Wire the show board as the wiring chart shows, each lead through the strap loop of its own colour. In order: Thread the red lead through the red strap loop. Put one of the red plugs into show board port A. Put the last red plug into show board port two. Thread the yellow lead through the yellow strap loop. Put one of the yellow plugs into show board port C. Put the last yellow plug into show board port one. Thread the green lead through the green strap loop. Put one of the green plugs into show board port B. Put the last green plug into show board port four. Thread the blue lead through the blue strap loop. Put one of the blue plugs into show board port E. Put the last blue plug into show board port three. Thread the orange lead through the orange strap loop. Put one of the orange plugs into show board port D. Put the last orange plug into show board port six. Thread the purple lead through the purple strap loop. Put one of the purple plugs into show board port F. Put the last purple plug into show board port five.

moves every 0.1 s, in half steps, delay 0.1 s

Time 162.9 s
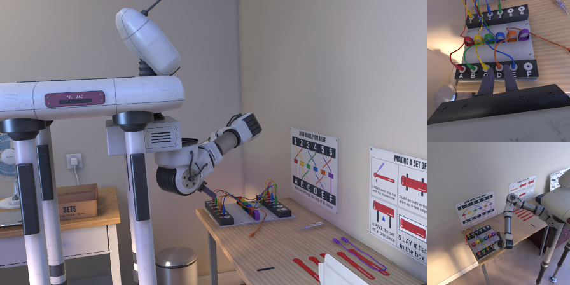C509 R495631685565570529541500409022e530553627

R565502416462466561500
R570514408459464560500
R575524403455462559500
R576534401449460558500e551576376
R576542399443460553500e532574416
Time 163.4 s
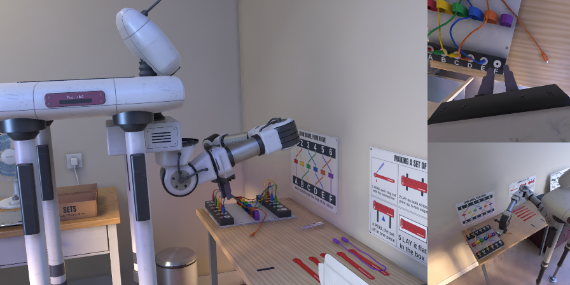C509 R510631664514598511565499424022e555558587

R574548401442460550500e518568456
R568554409444464541500e509558487
R558556419451468533500
R543552440464478519500
R528542462478486510500
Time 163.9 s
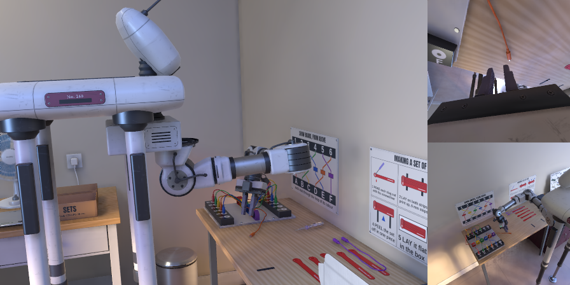C509 R527642641478591465586501449022e560574575

R514524482488494503500
hold
hold
hold
R500514498504502499500
